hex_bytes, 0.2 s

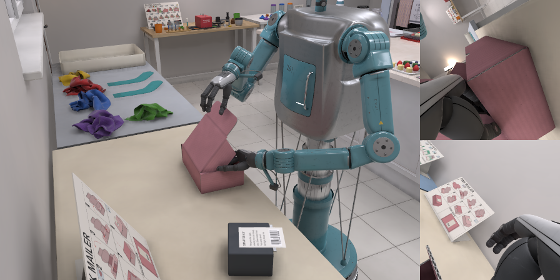R 0 455 1157, -27 90 -33, -57 -43 -70, 65, tips 15 7 124, 21 86 125, 4 86 125. L 12 635 1087, -95 25 -16, 18 4 -98, 0, tips 14 -40 122, 22 -52 124, 5 -53 125. Base. Camera 718, -1 44 90, 100 3 0

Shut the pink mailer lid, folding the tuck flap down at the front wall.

80C804800800800800528800800800800800800800800800800800800800800800FFF8158008007FE8007F3800800800800800800
